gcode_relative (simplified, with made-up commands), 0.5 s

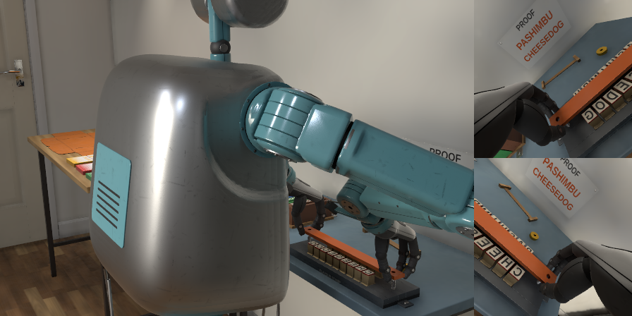R 397 -147 58, 3 0 -100, 100 0 3, 22, tips 16 28 124, 25 65 125, 6 65 125. L 399 152 59, 3 0 -100, -100 1 -3, 22, tips 14 -28 124, 23 -65 125, 5 -65 125. Base. Camera -433 -982 589, 47 85 -24, 87 -49 -3

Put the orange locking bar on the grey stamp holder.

T1 G91 G1 X0.6 Y-1.2 Z-3.1 A0.1 B7.9 C0.6 S7.2
T2 G91 G1 X-1.4 Y-0.5 Z-2.8 A0.2 B7.7 C0.7 S7.3
